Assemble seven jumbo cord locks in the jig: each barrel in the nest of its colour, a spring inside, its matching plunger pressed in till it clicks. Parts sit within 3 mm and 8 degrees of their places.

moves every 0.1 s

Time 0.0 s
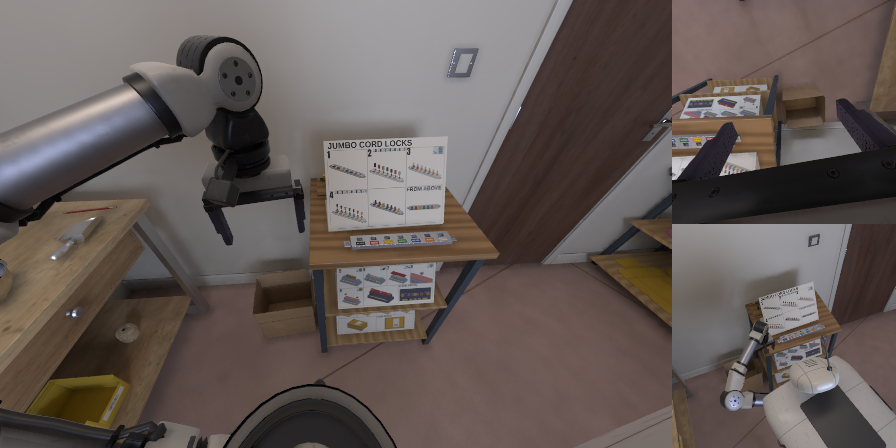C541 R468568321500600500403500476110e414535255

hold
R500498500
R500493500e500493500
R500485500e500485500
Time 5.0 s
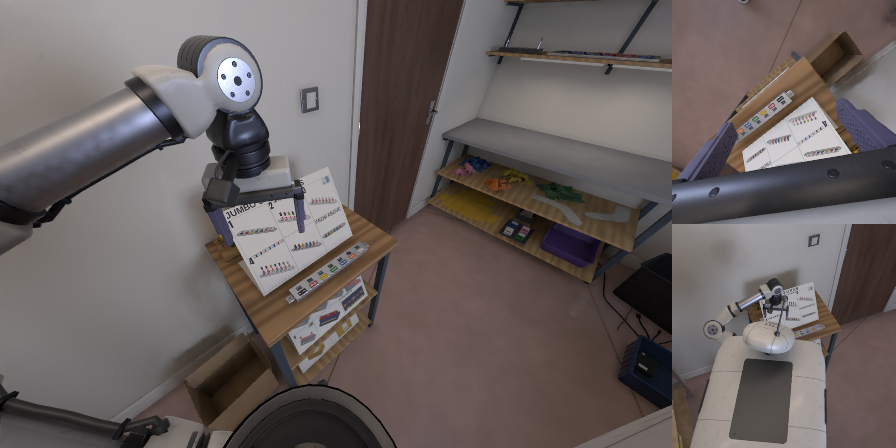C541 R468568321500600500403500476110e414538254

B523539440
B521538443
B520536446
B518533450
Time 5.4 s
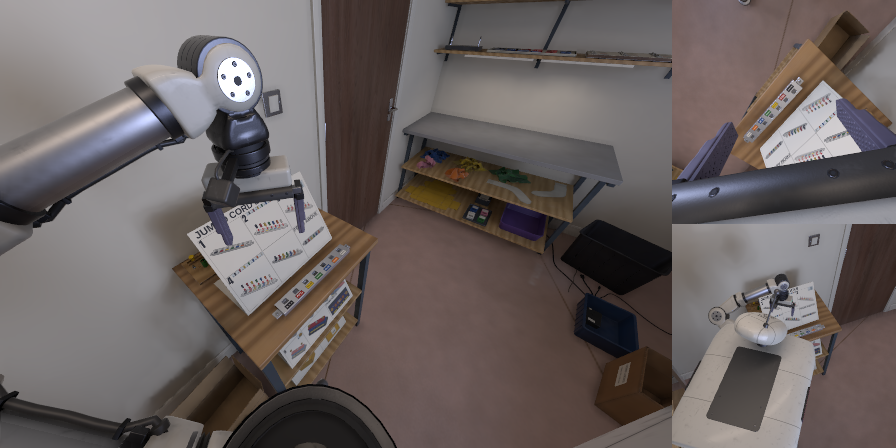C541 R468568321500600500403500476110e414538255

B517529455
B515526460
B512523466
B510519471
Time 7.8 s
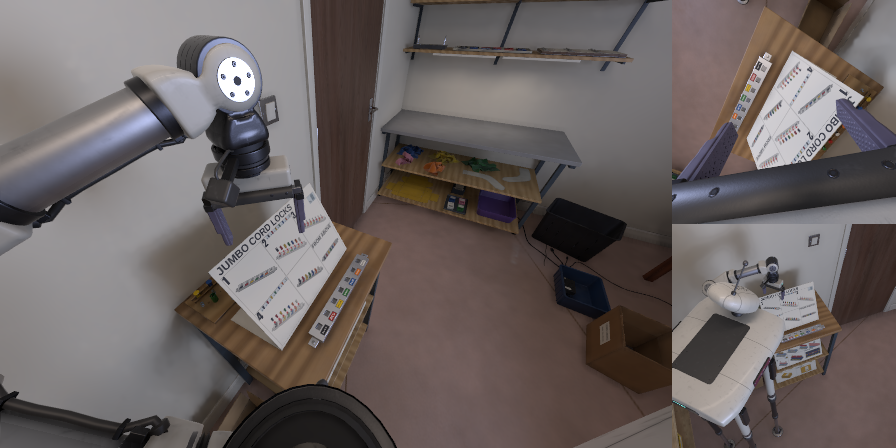C541 R468568321500600500403500476110e415538257

B509522500
B506514499
B503506500
hold
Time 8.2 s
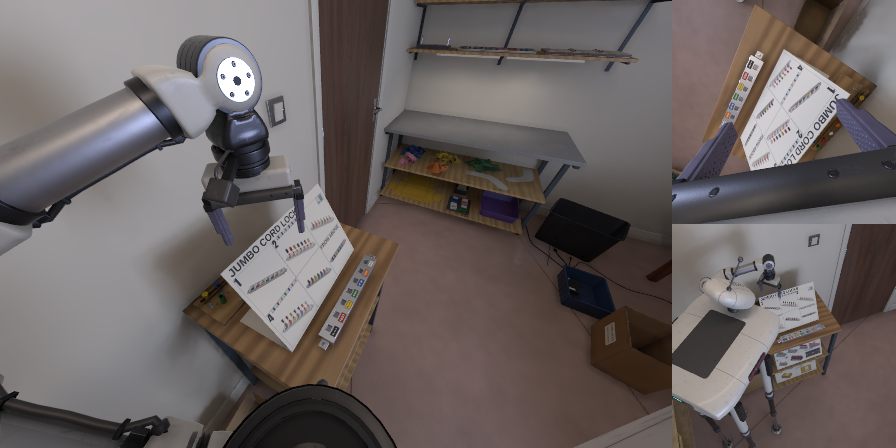C541 R468568321500600500403500476110e413538257

hold
hold
hold
R495503503500496500460
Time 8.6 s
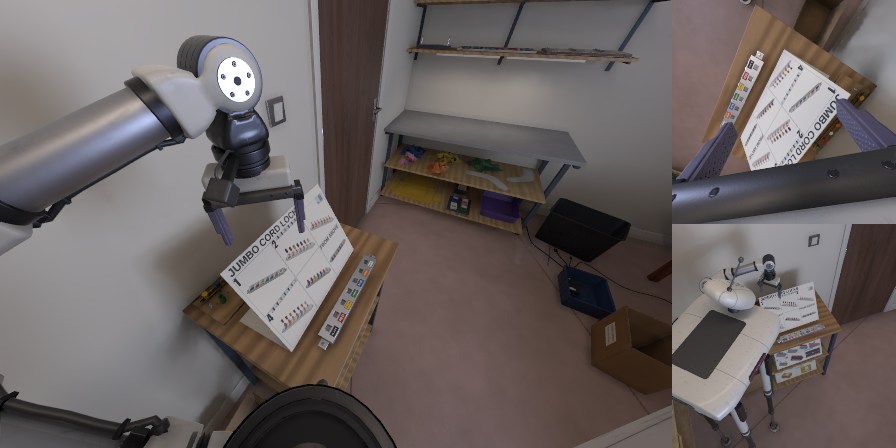C541 R468568321500600500403500476110e413538257

R490505507500492500460
R484508511500487500460
R480510514500483500500
R478511515500482500500
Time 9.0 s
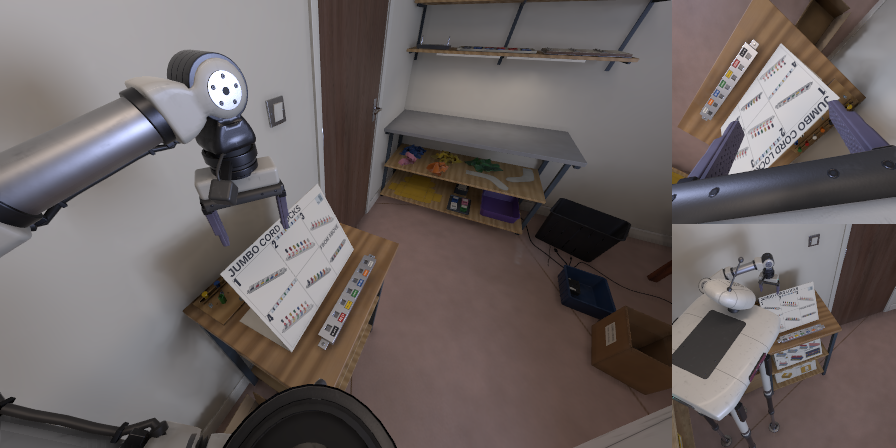C541 R461572326500600500410500456087e412538256

R476511516500482501460
R476512516500481501460
R476513517501481500460e501497498
R476513517501482500460
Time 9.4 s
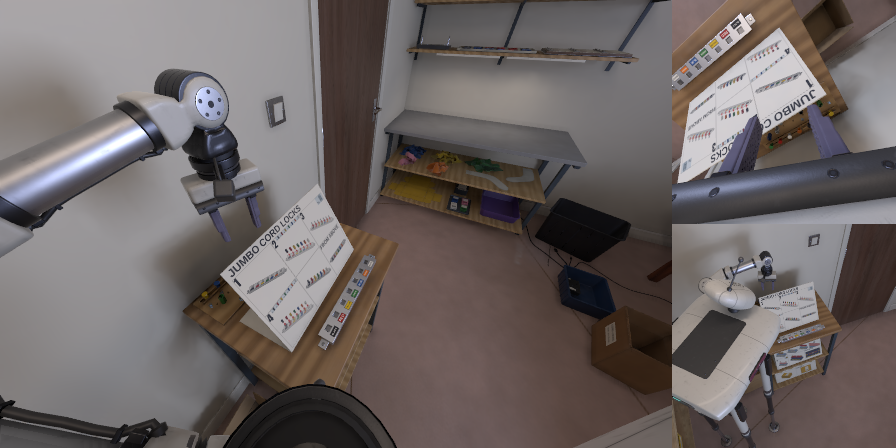C541 R451577333500600500426500433044e412538255

R476512516500482501473
R476512516500481501500
R476512517501481500500
R476513516501482500500
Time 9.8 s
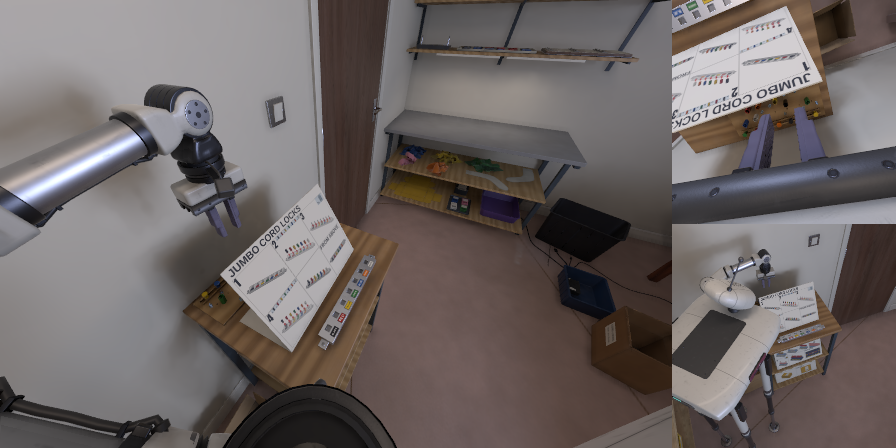C541 R441582340500600500446500416025e412538257

R476514516500482500500e497510509
R477515516500481500500e494517512
R478516516500481501500e495515511
R479518515500482501500
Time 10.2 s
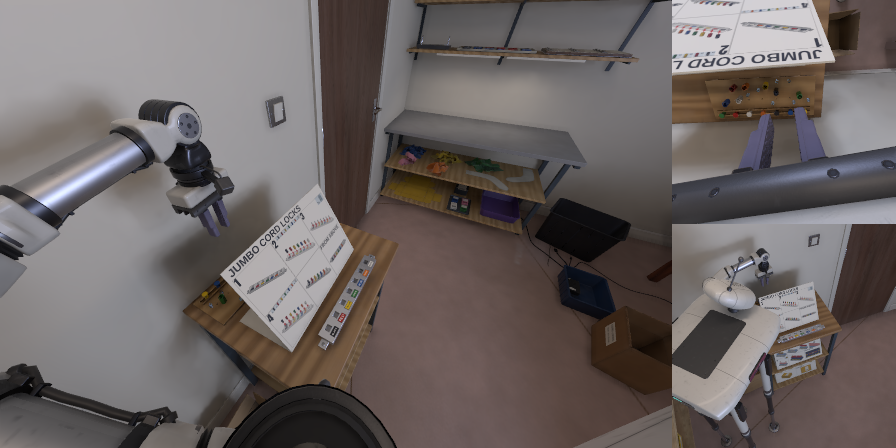C541 R431589347500600499471499404025e411543261

R480519515501482500500
R481520514501482500500
R482522514500482501500
R485525513500481501500
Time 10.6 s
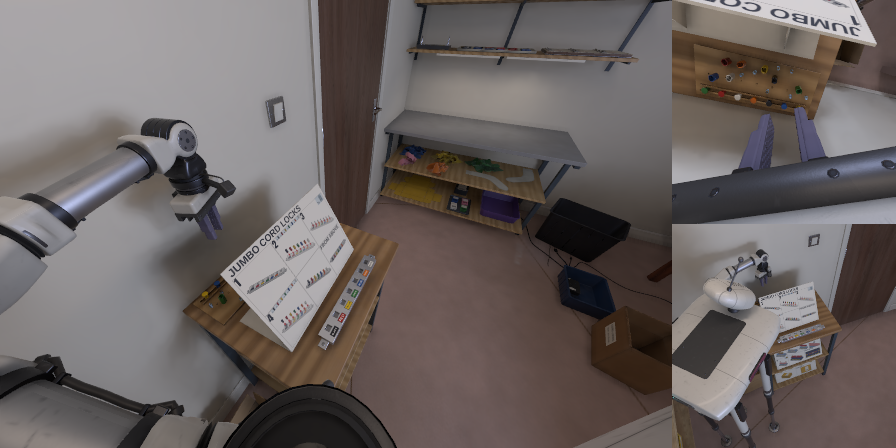C541 R424598353500600499498499400025e410547265

R488527511500481500500
R491528509500482500500
R493529507501482501500
R496531505501482501500
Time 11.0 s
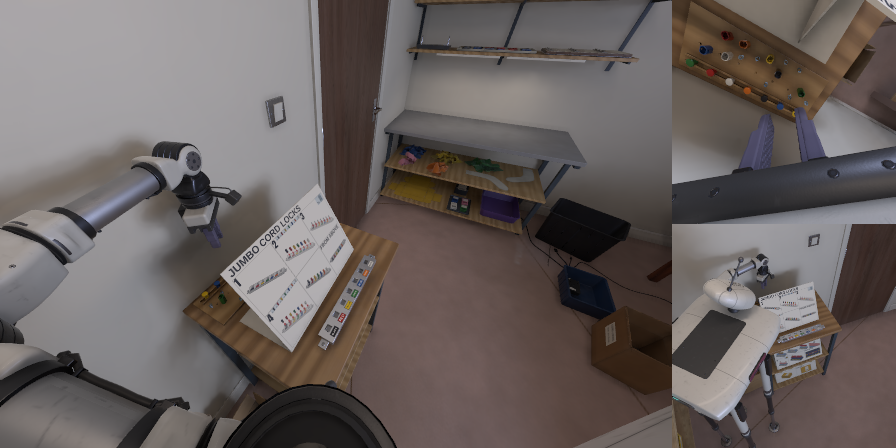C541 R420610357500600500525500403025e409551268

R500531504500482500500
R501531503500481500500
R501531503500481500500
R501531502501482500500
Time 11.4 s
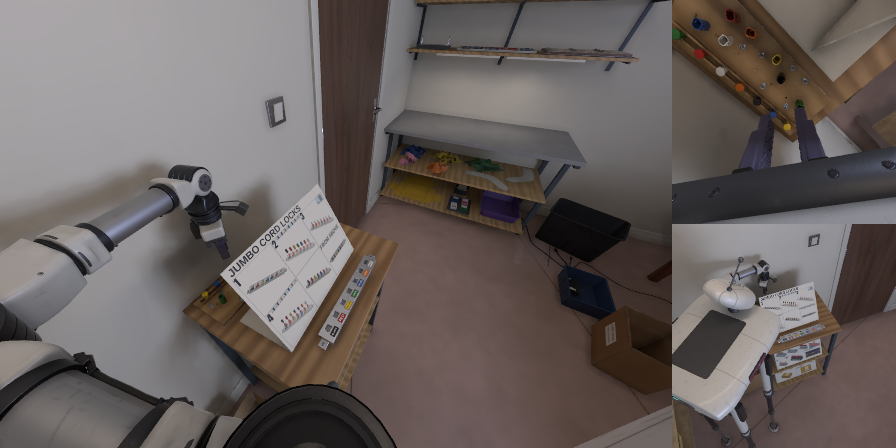C541 R420623358500600499550499414025e409556270

R501531502501482500500
R501532501500481501500
R501532502500482501500
R501532502500486500500
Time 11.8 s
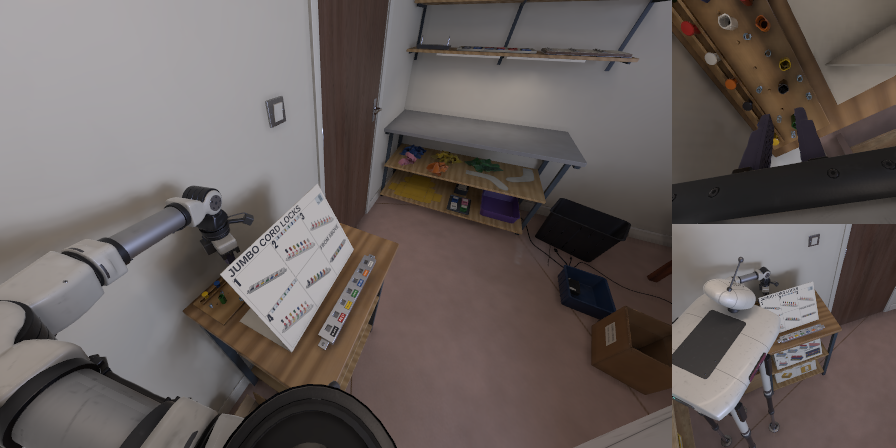C541 R421637359500600499571500430025e408561272

R500531501500490500500
R500529500500494500500
R499527500
R500522500
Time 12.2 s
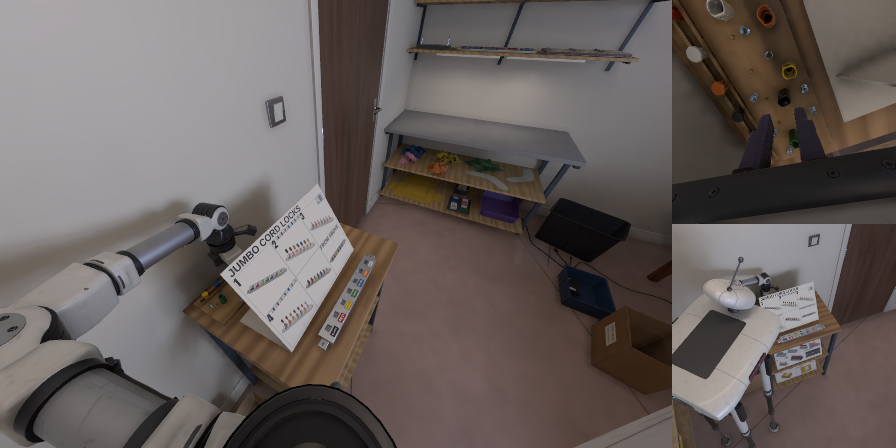C541 R421649359500600499576499435025e407567274

R500517500
R500509500
R500503500
hold
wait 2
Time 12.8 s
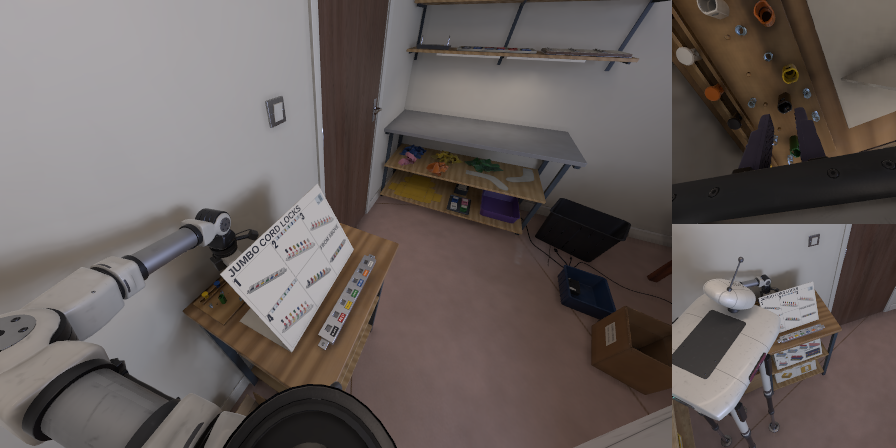C541 R421652359500600499576499435025e407570274

R501503500501493500500
R502506501501486500500
R503508501500482500500
R503509501500483500500
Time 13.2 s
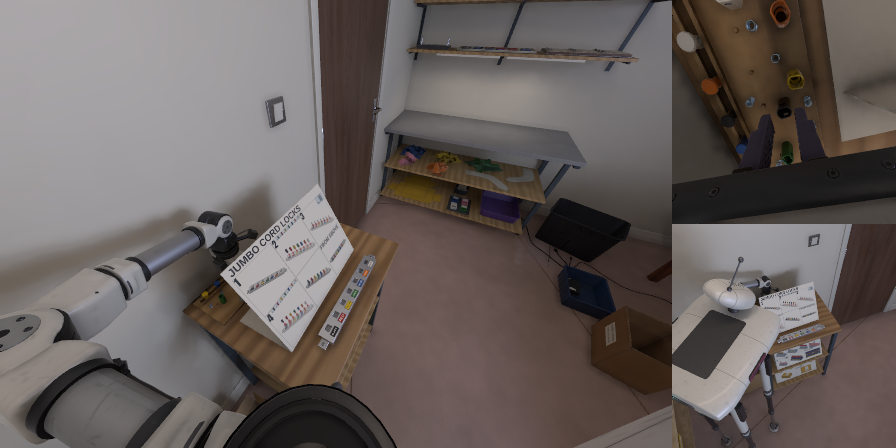C541 R422655360501600500587499451025e407570275

R502513501500489500500
R500517500
R500514500
R500507500
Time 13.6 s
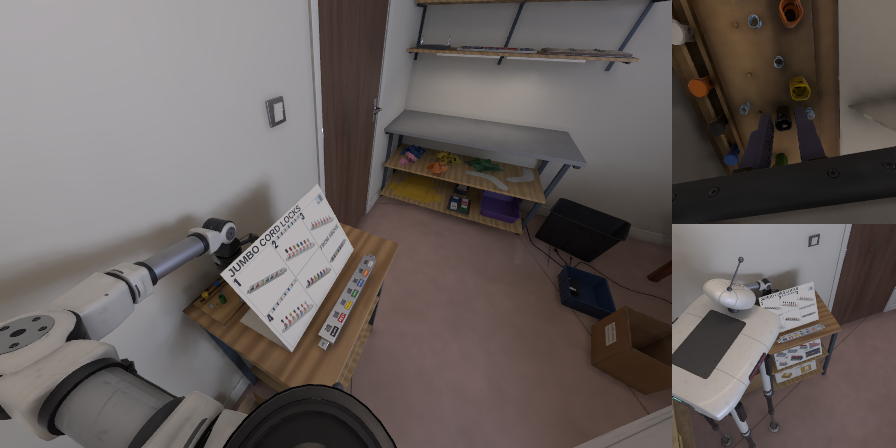C541 R423661360501600500590499457025e408573276

hold
hold
R499500500500500500475
hold
R500500500
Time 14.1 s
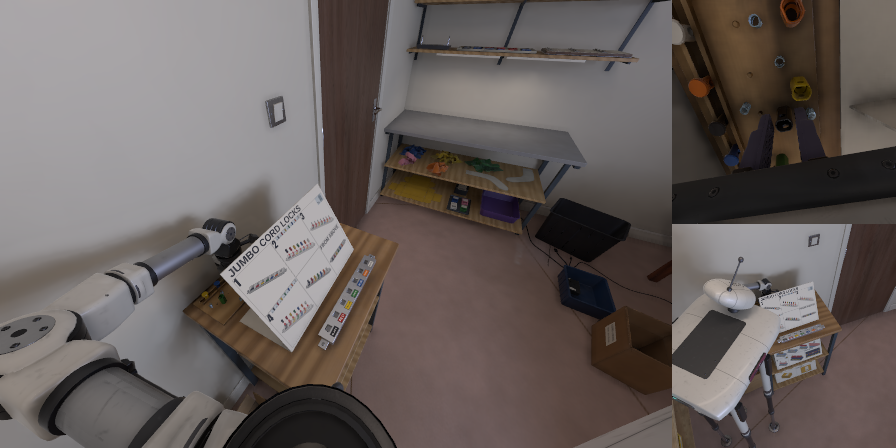C541 R422661360501600500590499457025e408573276

hold
hold
hold
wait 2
R500489500
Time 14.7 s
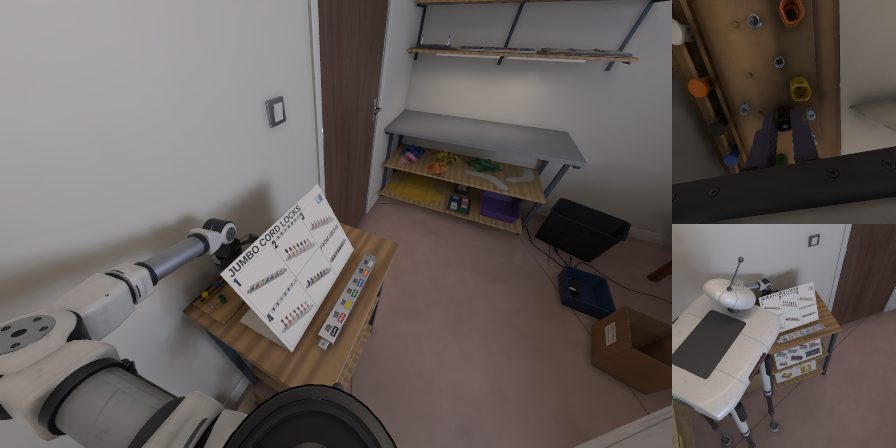C541 R422660360501600500590499457016e408573276

R500477500
R500465500
R502457499
R503451498500504500500
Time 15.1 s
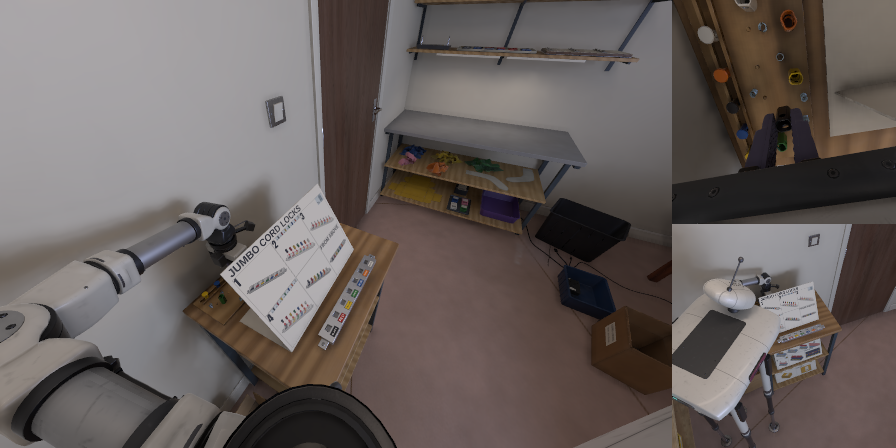C541 R423645359500600500590500457016e408566274

R505448497500508500500
R507447496500513499500
R510447496500516499500
R512449495500518500500
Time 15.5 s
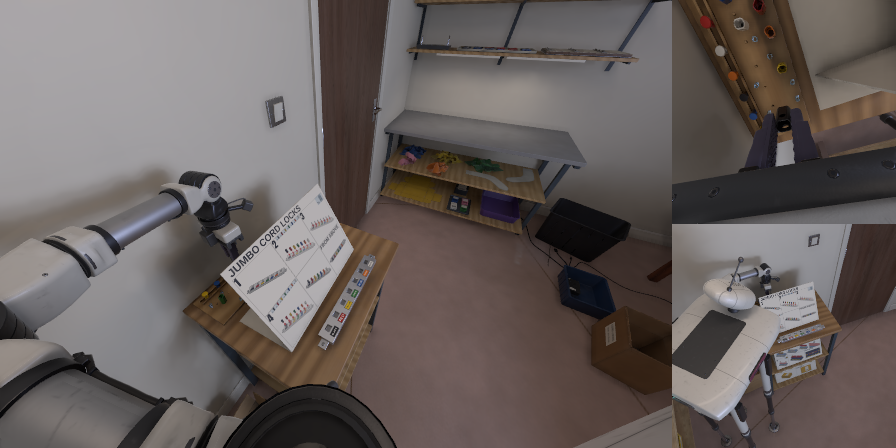C541 R426622358501600501580500440016e409555270

R512449494500519500500
R513449494499519500500
R515449493499518500500
R519452491500518499500e502494497
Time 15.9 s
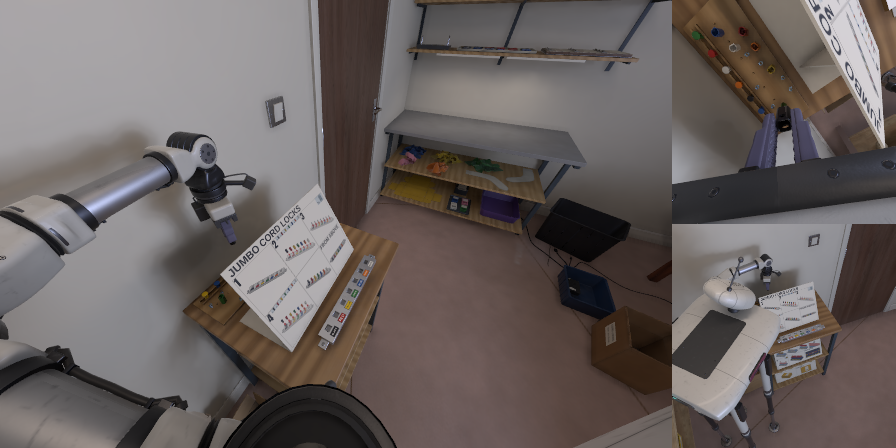C541 R431601355500600501560500420016e411546267

R523455488500518499500e500499497
R529462485499518500500e502494497
R536470482499518500500
R542485479500519500500
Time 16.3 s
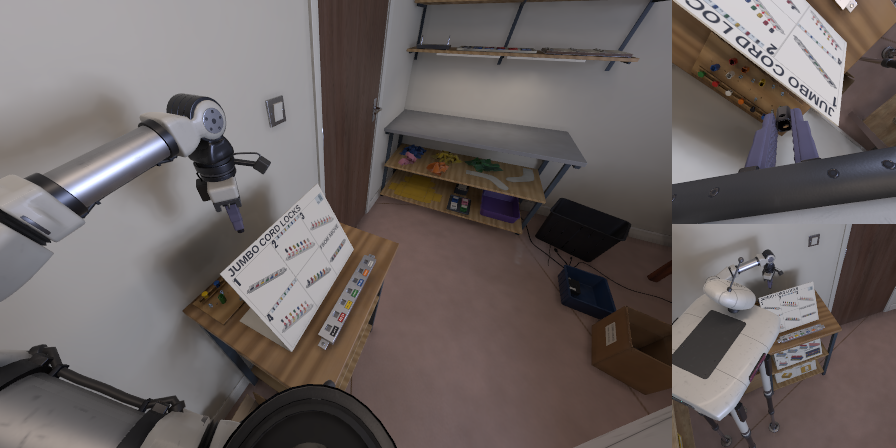C541 R445586348500600500537500407016e412543266

R544501478500519500500
R543517479499518500500
R540528481499518500500
R536536483500518499500
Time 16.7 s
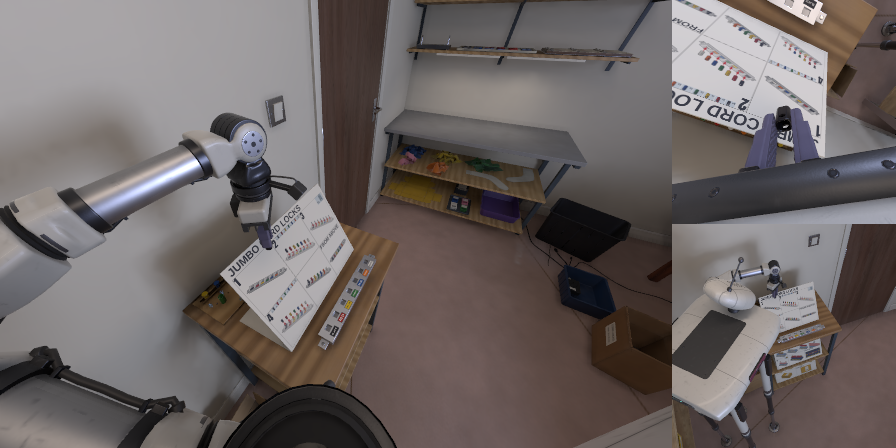C541 R462593339499600500510500401016e411545266

R533540484500518499500
R530543486500518500500
R527545487500518500500
R526546488500519500500
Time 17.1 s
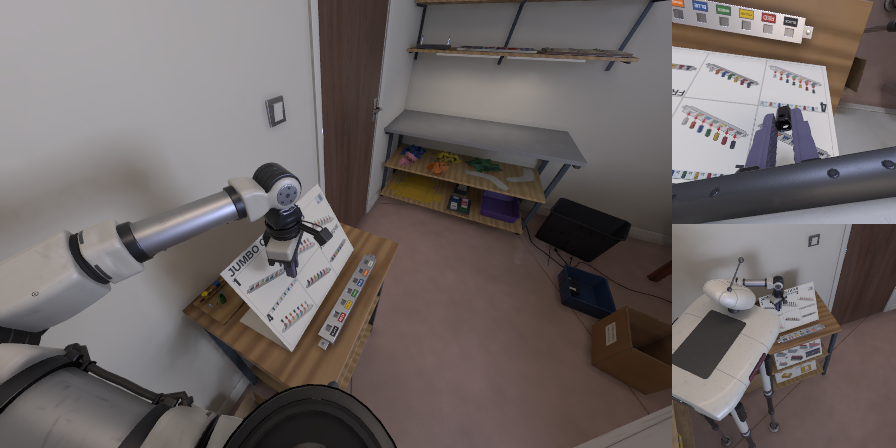C541 R474612333500600501483500401016e409553270

R525546488500519500500e500517516
R525546489500518500500e503510518
R524546488500517500500
R524546488500514500500
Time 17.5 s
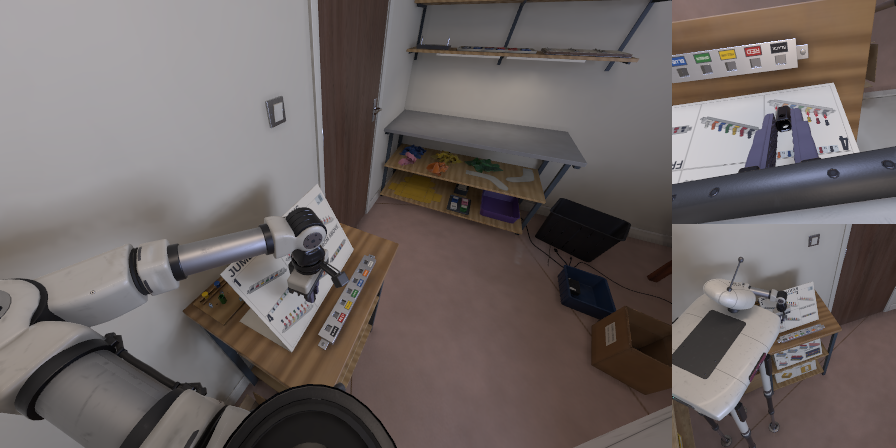C541 R485632327500600500458500409016e410560278

R523546489500511500500
R520545491500506500500
R516543493
R510536496
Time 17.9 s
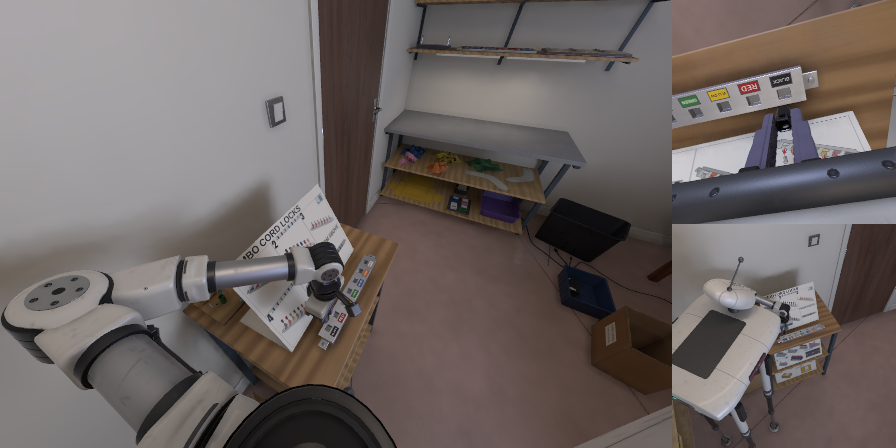C541 R492648324500600500452500412016e413569288

R504528498
R501515499
hold
R500500500
hold
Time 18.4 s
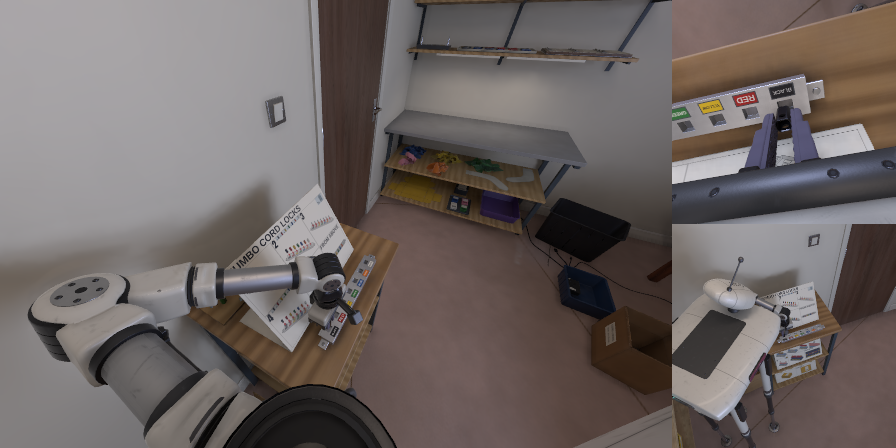C541 R494656323500600500452500412016e414573290

hold
R500500498
R501501497
R501504497
R500505499
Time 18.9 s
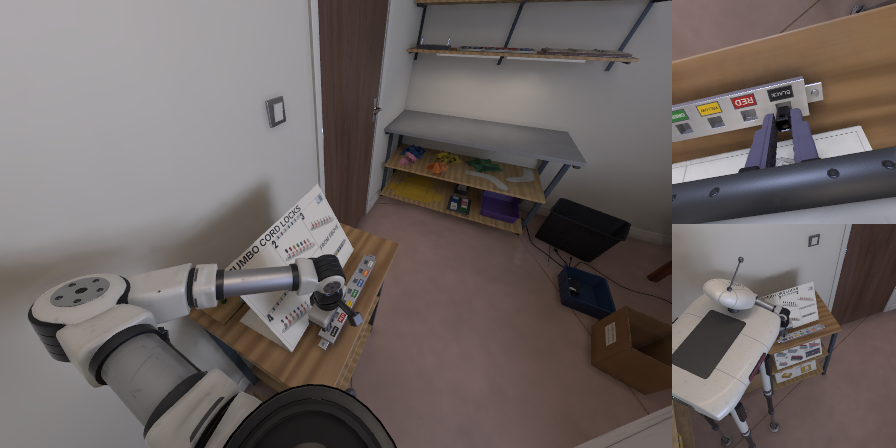C541 R494656322500600500452500412016e414574290

R500506500
R500506500
R500506500
R500506500
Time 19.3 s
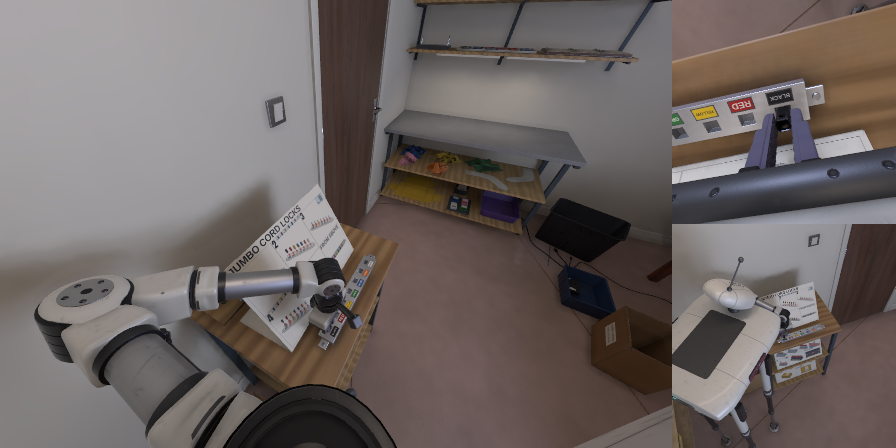C541 R494659322500600500452500412016e414575290

R500506500
R500505500
R500504500
R500502500500500501500
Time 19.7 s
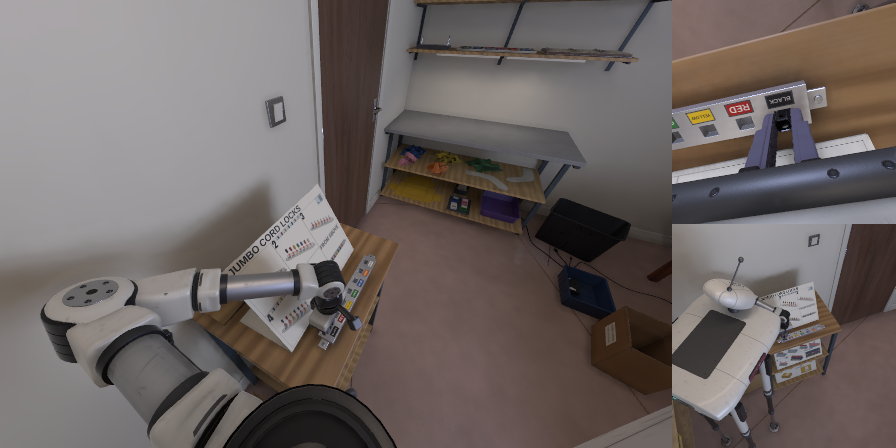C541 R494661322500600500452500412016e414576290

hold
hold
R500501500500500500510
R500501500500500500508
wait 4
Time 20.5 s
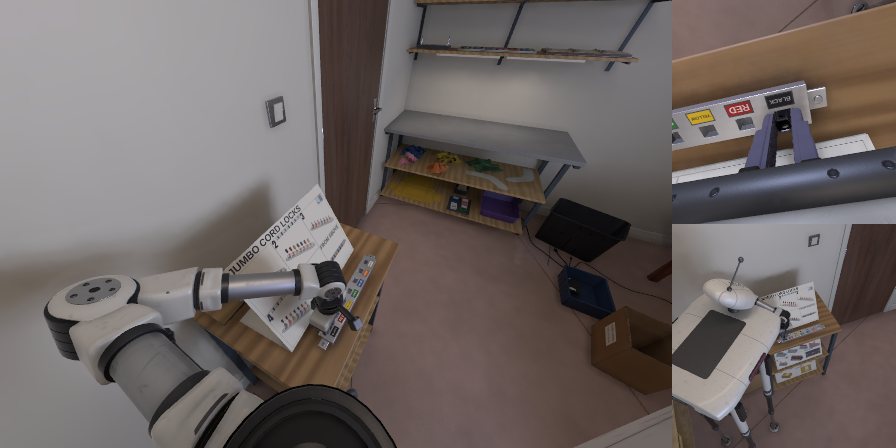C541 R494661322499600500452500412016e414576291

hold
R500500500
hold
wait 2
R500489500
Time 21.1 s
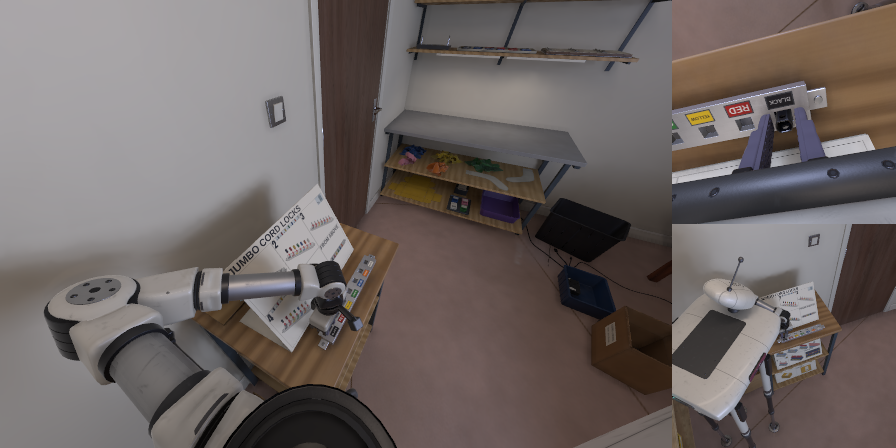C541 R494661322499600500452500412024e414576291

R499477500
R495466501e494483488
R489459503500499499500e493479481
R483454505500496499500e492474475
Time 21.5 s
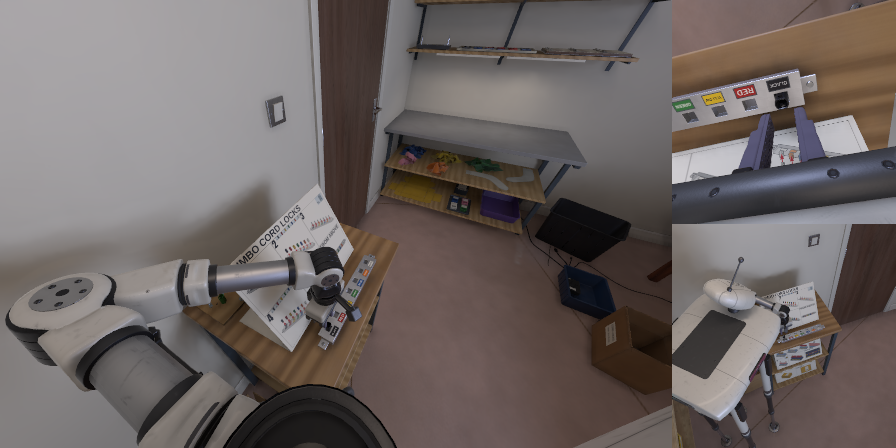C541 R492648323500600501452500412024e412569286

R478453507499492500500e492472473
R474453507499487500500e493477471
R473453508500484500500e494477470
R472454508500482500500
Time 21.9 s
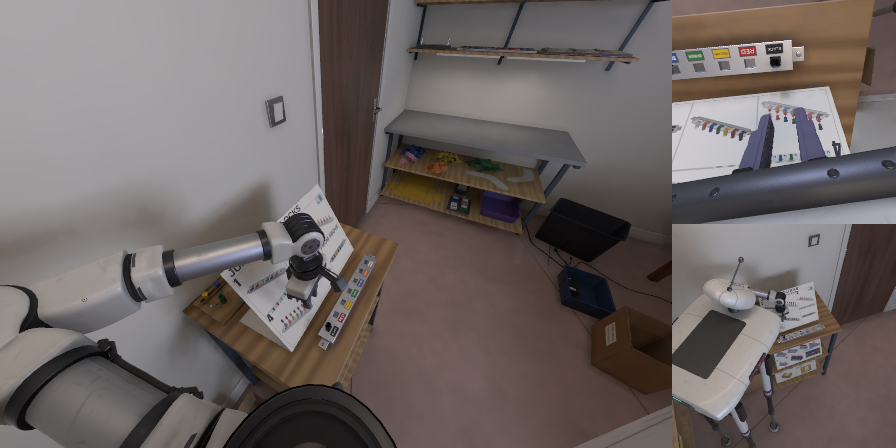C541 R481628326499600500467500405024e409558274

R472454508499481500500
R471454508499481499500
R470455509500481499500
R468457510500481500500
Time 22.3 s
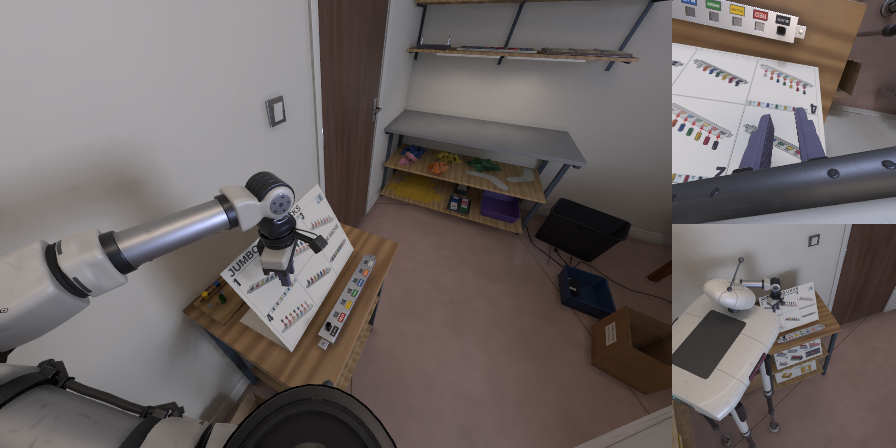C541 R469609330500600500494500400024e409550263

R465460511500482500500
R462464513500482500500
R459468514500481500500
R456473516500481500500
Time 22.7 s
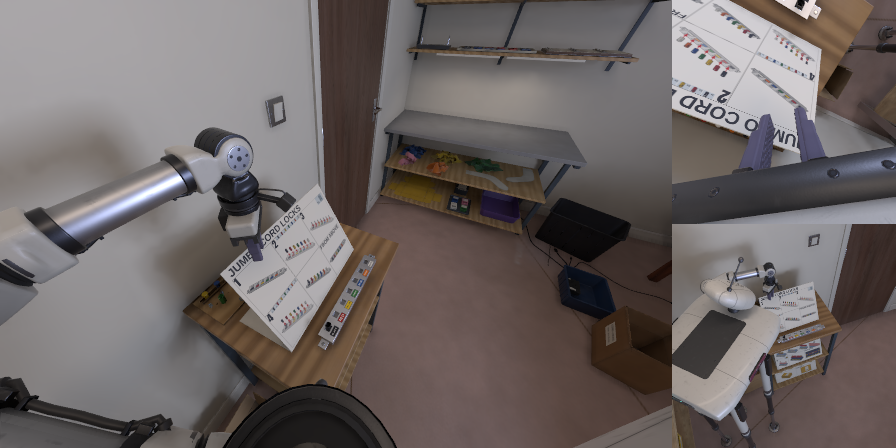C541 R453594335500600500521500402024e410544257

R454479517500482500500
R452486518500482500500
R450493519500482501500
R450500520500482501500
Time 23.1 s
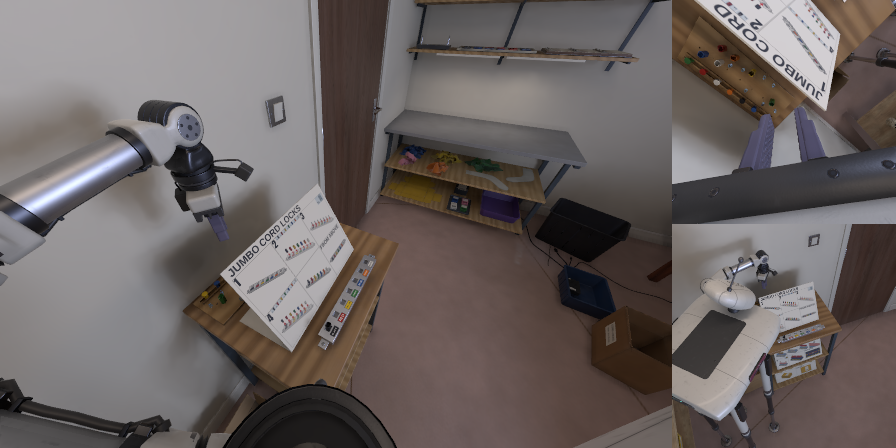C541 R433587343501600499546499411024e411542258

R451507519500481501500
R454518517500481500500
R458528513500482500500
R468539508500482501500
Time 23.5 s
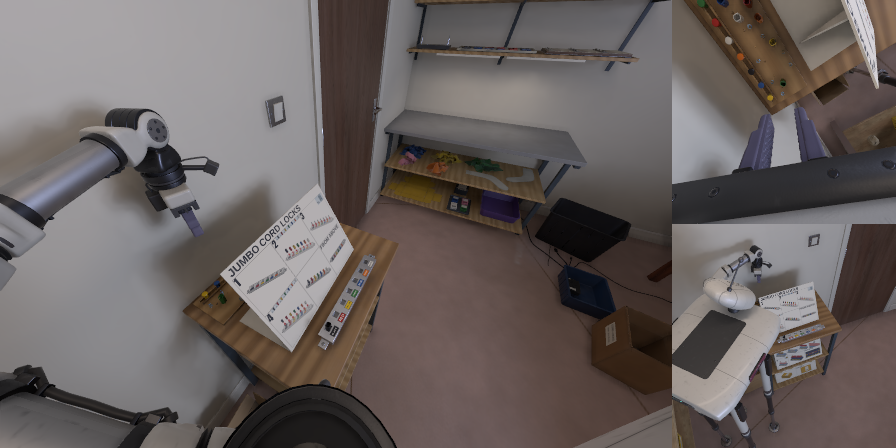C541 R414593350502600499568498427024e410545262

R479547503500482501500
R491553497500482501500
R498554493500482501500
R501553492501482501500
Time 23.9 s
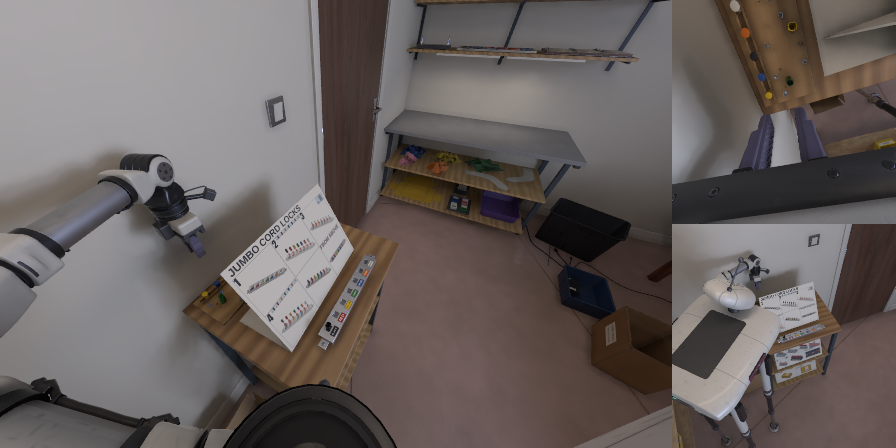C541 R409614350501600499585498448024e407554261

R502553492501482500500
R502554493500485500500
R502553494500490500500
R502551495500495500500
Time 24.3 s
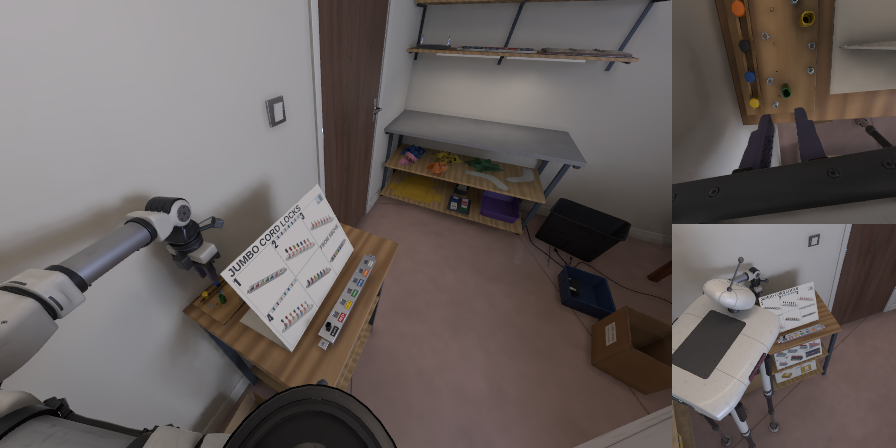C541 R410637347501600500595498467024e405563259

R501547496
R501538498
R501528499
R500515499
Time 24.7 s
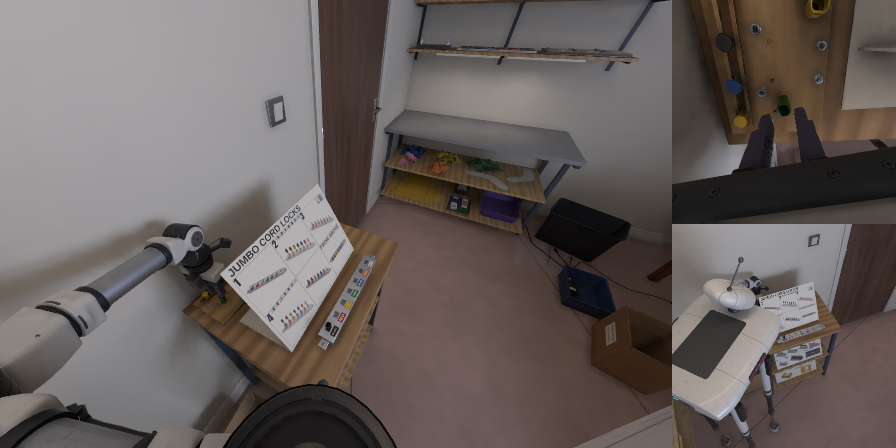C541 R410653346502600500595498469024e404571259

hold
R500500500
hold
hold
hold
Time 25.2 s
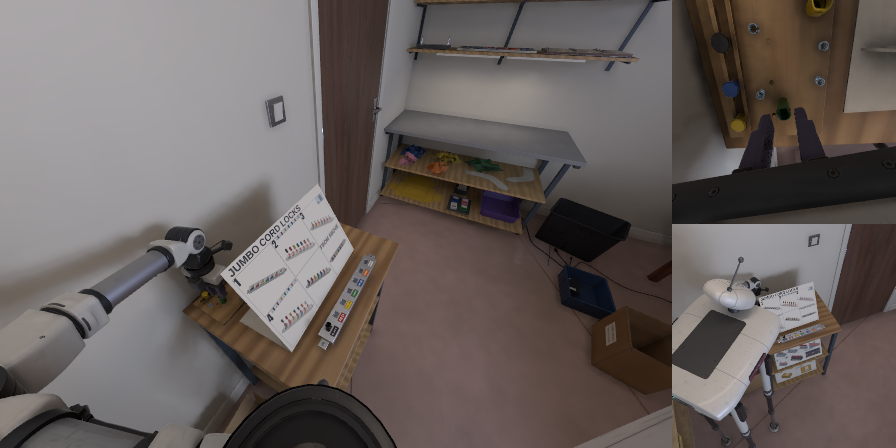C541 R410655346502600500595498469024e404572259

R500502500500493501500
R500504500500485501500
R500505501500482500500
R500505501500484500500
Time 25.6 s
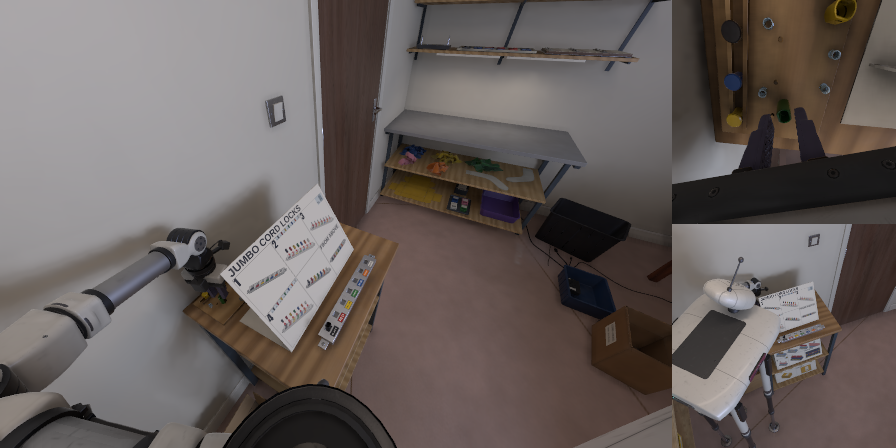C541 R410656346501600500599499488024e404572260

R500509500500490500500
R500512500
R500510500
R500505500
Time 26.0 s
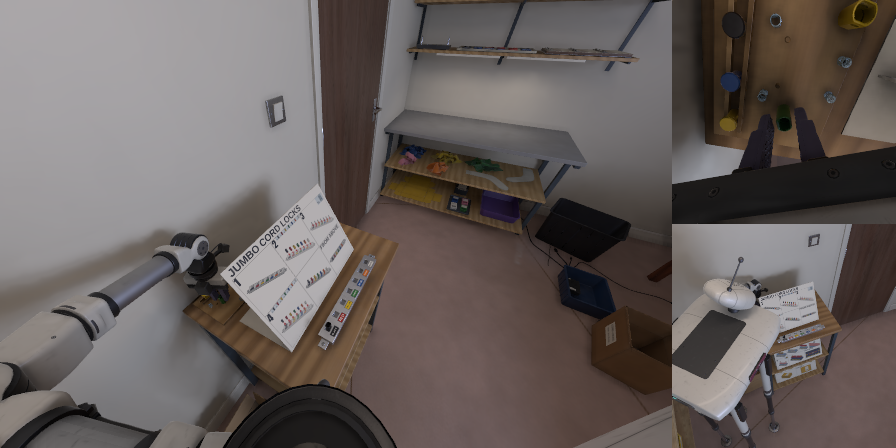C541 R410660346501600500600499494024e404574260

hold
hold
R500500500500500500476
hold
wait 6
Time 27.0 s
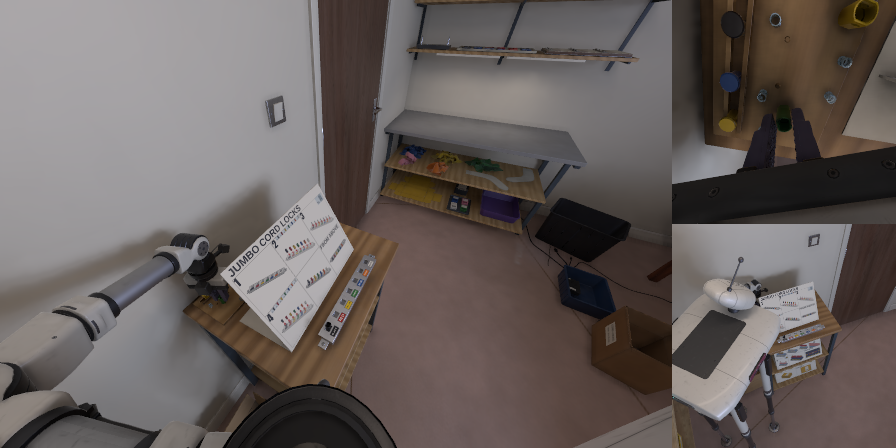C541 R410660346501600500600499494015e404574261

hold
hold
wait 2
R500489500
R500477500
